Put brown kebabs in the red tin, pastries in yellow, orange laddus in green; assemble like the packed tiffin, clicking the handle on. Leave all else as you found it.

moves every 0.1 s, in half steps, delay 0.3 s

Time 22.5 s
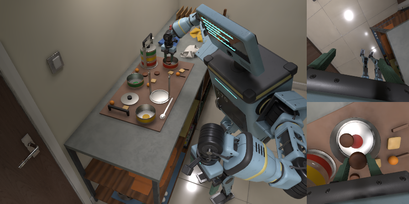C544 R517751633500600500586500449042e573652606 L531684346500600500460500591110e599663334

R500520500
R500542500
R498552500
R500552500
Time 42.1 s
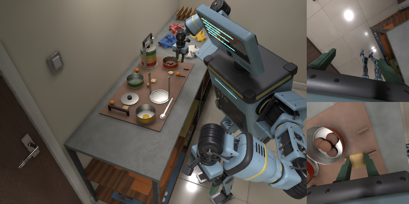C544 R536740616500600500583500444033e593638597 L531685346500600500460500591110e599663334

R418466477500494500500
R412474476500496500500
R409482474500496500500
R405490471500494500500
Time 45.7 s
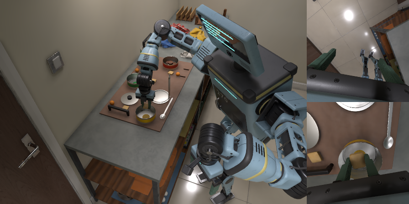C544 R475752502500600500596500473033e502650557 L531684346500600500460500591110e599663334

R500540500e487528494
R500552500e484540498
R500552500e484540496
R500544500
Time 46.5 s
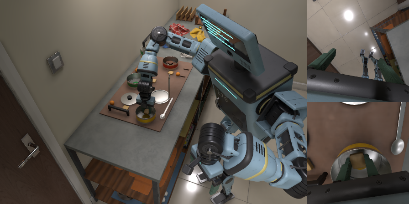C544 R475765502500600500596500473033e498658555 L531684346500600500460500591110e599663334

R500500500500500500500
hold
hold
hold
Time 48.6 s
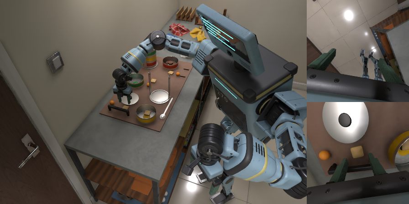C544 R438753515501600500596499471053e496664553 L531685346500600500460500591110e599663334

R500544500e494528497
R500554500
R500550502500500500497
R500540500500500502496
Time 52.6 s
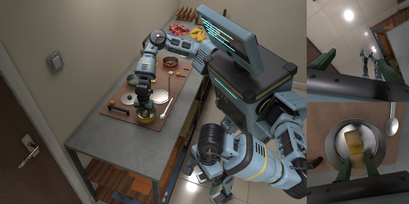C544 R472761490500600500596500472034e496661550 L531685346500600500460500591110e599663334

R500510500500500500512
hold
hold
R500500500
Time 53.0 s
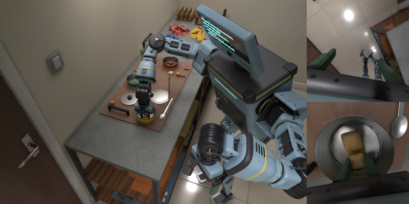C544 R472767490500600500596500472034e494665547 L531684346500600500460500591110e599663334

hold
hold
R500474500
R500446500
R500434502
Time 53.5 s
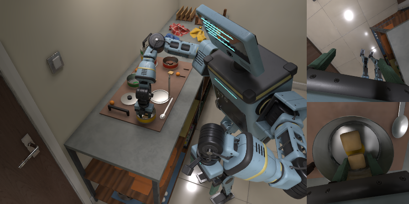C544 R472768490500600500596500472046e494665547 L531684346500600500460500591110e599663334

R499438510500504500500e516476528
R493456535500516500500
R487476567500524500507
R482490588500530500500
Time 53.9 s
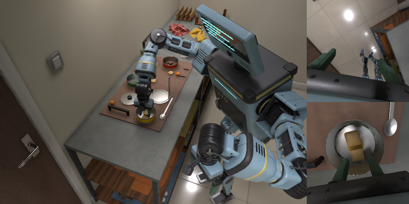C544 R472756490500600500596500472046e496660550 L531684346500600500460500591110e599663334

R479498598500534500500
R479502600500536498500
R479500600502536498500e536520565
R481500600502534500500
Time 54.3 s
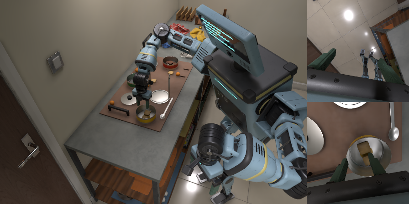C544 R469751506500600499589500454053e502658563 L531685346500600500460500591110e599663334

R480500602500534500500
R479500600500534500500
R479500600502536500500
R479500600502536500500
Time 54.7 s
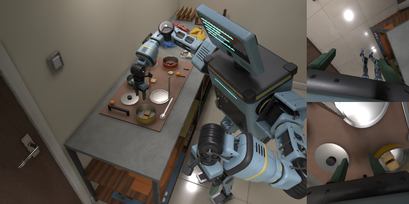C544 R464751528500600500573500432053e510661578 L531684346500600500460500591110e599663334

R481500600502534500500
R493500600500534500500
R509500598500536500500
R537500590502536500500
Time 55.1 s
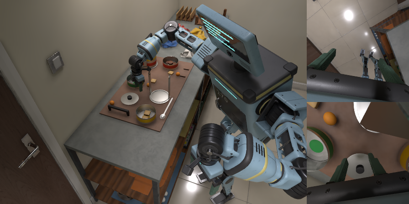C544 R459751550500600500552500414053e519667589 L531685346500600500460500591110e599663334

R561500575502534500500e594624553
R578502565500534500500e602626538
R584500566502536500500
R584498564502536498500
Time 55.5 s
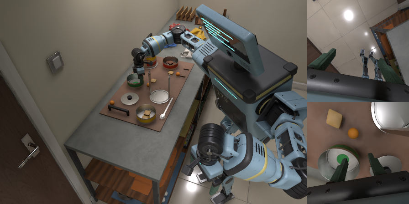C544 R464751571500600500527500404053e532679599 L531684346500600500460500591110e599663334

R585498560502536498500
R587500560502536498500e591542502
R585498560502534500500e592516504
R585498562502534500500e592494506
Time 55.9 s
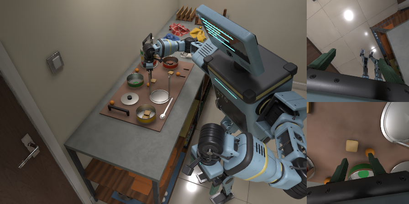C544 R482751585500600499500499400053e554703605 L531684346500600500460500591110e599663334

R585498562500536498500e594484504
R585498560500536498500e589480500
R581500559500534500500
R568508549500528500500
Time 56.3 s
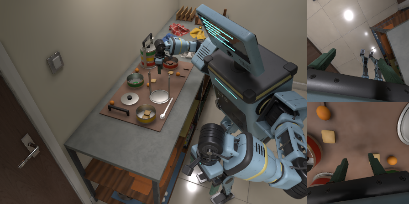C544 R501751598500600500474500404053e575709606 L531685346500600500460500591110e599663334

R552512535500522498500
R528510520502512498500
hold
R498500500500500500500
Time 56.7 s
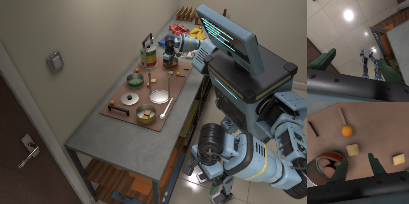C544 R517752610500600499451499413053e593708604 L531684346500600500460500591110e599663334

hold
R500504498
R500522498
R501542496
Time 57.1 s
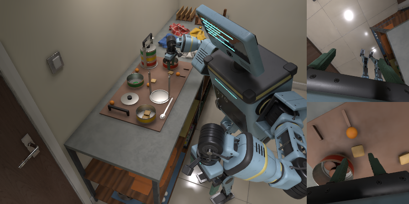C544 R519753612500600500448500414053e596708603 L531684346500600500460500591110e599663334

R500550498
R502550500500500500497
R500542500
R498530500500500500497
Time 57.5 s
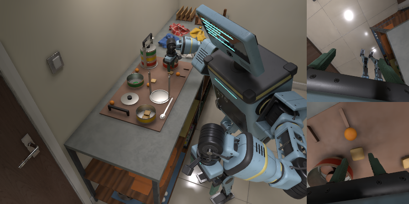C544 R519759611500600500449500414053e596709602 L531684346500600500460500591110e599663334

R500518500
R500508500500500500497
hold
R500500500
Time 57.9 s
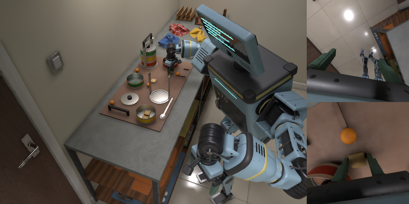C544 R519767611500600500448500414047e596712601 L531684346500600500460500591110e599663334

R500500500502500500497
hold
R500500500500500500497
hold
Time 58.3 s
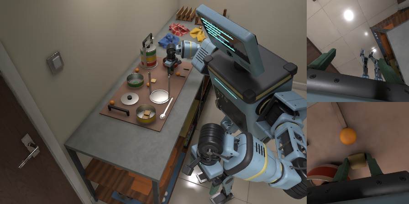C544 R519768611500600500448500414040e596712601 L531684346500600500460500591110e599663334

hold
R500500500500500500497
hold
hold
hold
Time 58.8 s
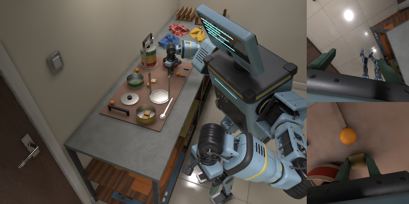C544 R519768611500600500448500414038e596712601 L531684346500600500460500591110e599663334

hold
R500472500500496500497
R500440498500490500496
R497420492500480500509
R494410485500470500497
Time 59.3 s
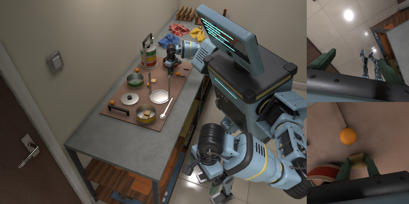C544 R519768611500600500448500414035e596712601 L531684346500600500460500591110e599663334

R489408474500466500500
R485414464500468500500
R480424453500468500496e473458519
R477434445498468500509e465452520
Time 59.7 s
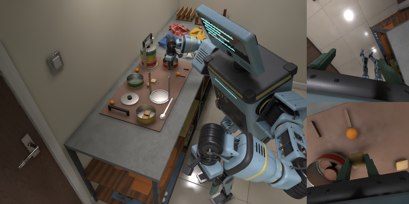C544 R518751609500600500462500408033e596707603 L531684346500600500460500591110e599663334

R473444432498468500497
R466452419500466500496
R463464410500466500509
R462474408498466500497
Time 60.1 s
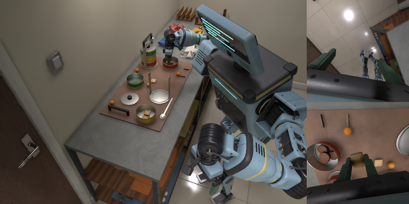C544 R515734599500600500486500401031e590698607 L531685346500600500460500591110e599664334

R460482404498464500500
R459490402500462500496
R459496402500464500500
R468498419498472500497
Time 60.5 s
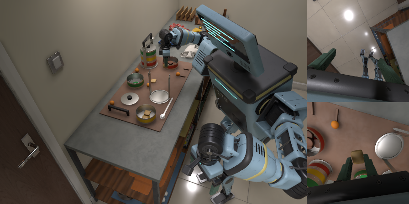C544 R507726580500600500512500401030e575695609 L531684346500600500460500591110e599663334

R485500462498486500500
R497500494498496500497
hold
R500500502500502502497
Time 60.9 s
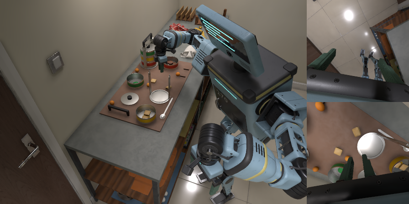C544 R499724560500600501537500407023e556689608 L531685346500600500460500591110e599663334

hold
R500500500500500500497
hold
R500500500500500500497
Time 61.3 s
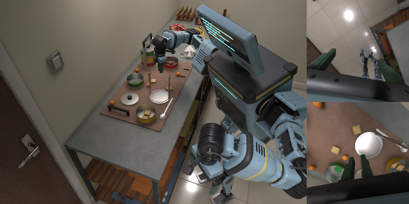C544 R499724559500600500539500408017e556689608 L531684346500600500460500591110e599663334

hold
R500500500500500500497
hold
R500500500500500500497
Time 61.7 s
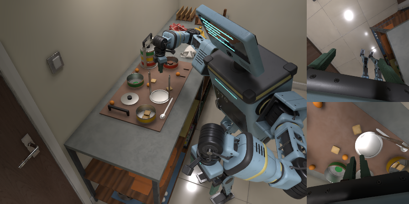C544 R499724559500600500539500408011e556689608 L531684346500600500460500591110e599663334

hold
R502502500
R512518502
R524538505500498500540
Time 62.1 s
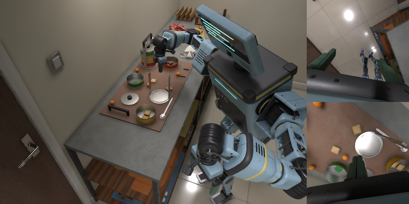C544 R499724559500600500539500408000e556689608 L531684346500600500460500591110e599663334

R537560507500498500540
R545574508500498500540
R549580509500496500531
R547580508e561528498
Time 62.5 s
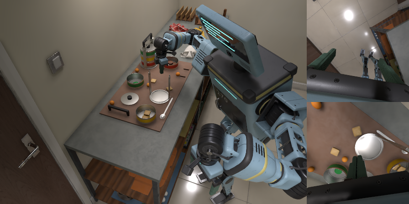C544 R501729559500600500539500408007e559690609 L531685346500600500460500591110e599663334

R537570507500498500500e549526496
R526554503e533510498
R514530502e518500500
R504510501e504504499
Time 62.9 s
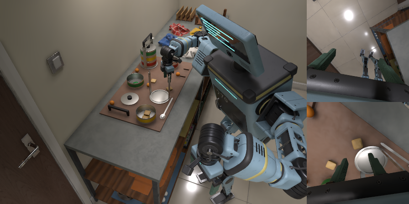C544 R511746561500600500541500409053e572695609 L531685346500600500460500591110e599664334

Re502504500
hold
R500498500
hold
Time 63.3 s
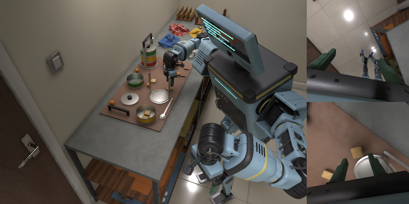C544 R515754562500600500541500409053e577697609 L531684346500600500460500591110e599663334

R500510500500498500500
R496530501500496500500e499518496
R496544503e499524494
R497550504
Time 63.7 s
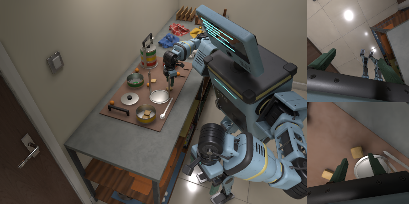C544 R515753562500600500541500409053e577697609 L531684346500600500460500591110e599664334

R500546500500500500497
R500536500500500500496
R498524500
R500514500500500500497
